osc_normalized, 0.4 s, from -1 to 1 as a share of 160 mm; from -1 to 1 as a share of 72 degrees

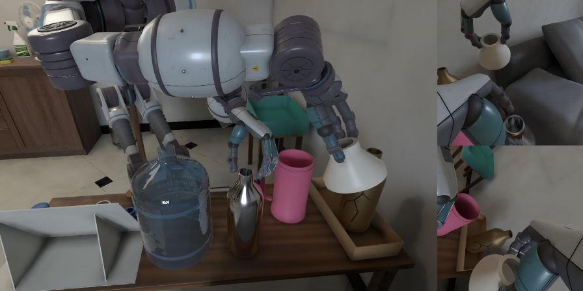R 949 106 416, 45 17 -88, -35 94 0, 55, tips 21 19 153, 30 95 155, 6 94 154. L 766 5 298, 23 -40 -89, -87 -49 0, 53, tips 22 -21 154, 30 -94 155, 6 -94 154. Camera 1177 -389 696, -70 51 -50, 60 80 -2

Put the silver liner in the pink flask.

[0.000, 0.000, 0.000, 0.000, 0.000, 0.000, 0.33, 0.000, 0.000, 0.000, 0.000, 0.000, 0.000, 0.000, 0.000, 0.000, 0.008, -0.009, -0.030, 0.000, 0.000, 0.000, 0.37, -0.001, -0.036, 0.000, 0.000, 0.055, 0.000, 0.000, 0.040, 0.000]
